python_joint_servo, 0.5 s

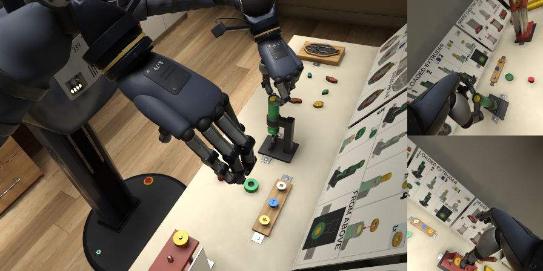R joints 106 40 -69 93 -105 98 -131, 578 -188 1194, 0 0 -100, 100 0 0, 96, tips 15 -12 123, 21 106 124, 4 106 125, -13 107 122, -28 104 102. L joints 77 47 -66 104 76 -71 15, 565 146 995, 0 0 -100, -77 64 0, 12, tips 18 -28 108, 18 -64 109, 7 -45 63, -10 -42 56, -22 -42 51. Torso joints 648. Camera 736 -403 1489, -41 56 -72, 88 45 -15
right.servo_j([1.858, 0.699, -1.211, 1.621, -1.838, 1.703, -2.287])
right.gripper.move(0.096)
right.move_thumb(0.015, -0.012, 0.123)
right.move_index(0.021, 0.106, 0.124)
right.move_middle(0.004, 0.106, 0.125)
right.move_ring(-0.013, 0.107, 0.122)
right.move_little(-0.028, 0.104, 0.102)
left.servo_j([1.348, 0.821, -1.146, 1.814, 1.323, -1.232, 0.255])
left.gripper.move(0.012)
left.move_thumb(0.018, -0.028, 0.108)
left.move_index(0.018, -0.064, 0.109)
left.move_middle(0.007, -0.045, 0.063)
left.move_ring(-0.010, -0.042, 0.056)
left.move_little(-0.022, -0.042, 0.051)
torso.move(0.648)

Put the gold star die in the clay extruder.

left.gripper.move(0.019)
left.move_thumb(0.016, -0.023, 0.107)
left.move_index(0.017, -0.071, 0.108)
left.move_middle(0.007, -0.044, 0.074)
left.move_ring(-0.010, -0.041, 0.064)
left.move_little(-0.022, -0.040, 0.058)
